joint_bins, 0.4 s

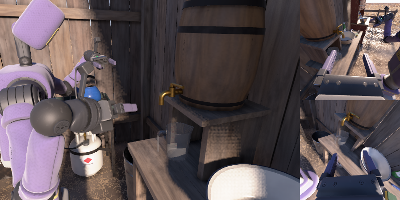R joints 11 45 64 121 -76 98 -46, 276 -315 376, 79 54 -27, 60 -65 46, 63. L joints 32 53 17 110 -55 78 -40, 332 188 409, 32 -94 -10, -94 -31 -12, 68. Torso joints 391. Camera 173 -754 566, 36 87 -33, 93 -37 2

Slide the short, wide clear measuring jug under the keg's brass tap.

116 105 88 146 99 122 66 236 128 128 128 128 128 128 128 255 128
